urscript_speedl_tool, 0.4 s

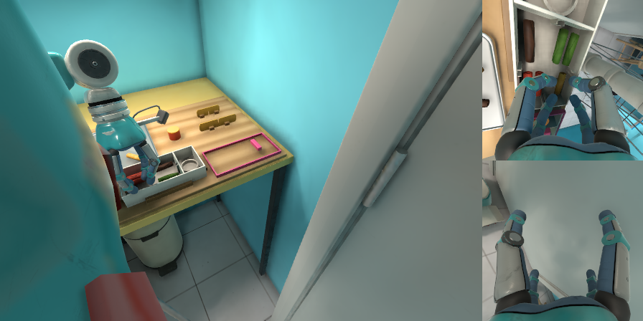R 316 548 -297, 47 66 58, 86 -20 -48, 126, tips 0 -73 123, 72 0 123, 0 72 123, -72 0 123. L -205 327 291, 17 93 -32, 98 -18 1, 29, tips 0 22 123, 21 0 123, 0 -21 123, -26 0 125. Base. Head 52 43. Camera 1237, 0 68 73, 100 0 0

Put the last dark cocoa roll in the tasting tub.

speedl(in_tool([0.000, 0.000, 0.000, 0.00, 0.00, 0.00]), a=5) # right
rq_move(0) # right
set_thumb([0.000, 0.000, 0.000]) # right
set_index([0.000, 0.000, 0.000]) # right
set_middle([0.000, 0.000, 0.000]) # right
set_ring([0.000, 0.000, 0.000]) # right
speedl(in_tool([0.013, -0.023, -0.063, -0.06, -0.09, 0.70]), a=5) # left
rq_move(195) # left
set_thumb([0.000, 0.000, 0.000]) # left
set_index([0.000, 0.000, 0.000]) # left
set_middle([0.000, 0.000, 0.000]) # left
set_ring([0.019, 0.000, -0.006]) # left
set_base([0.000, 0.000, 0.000])
set_head([0.00, 0.00])
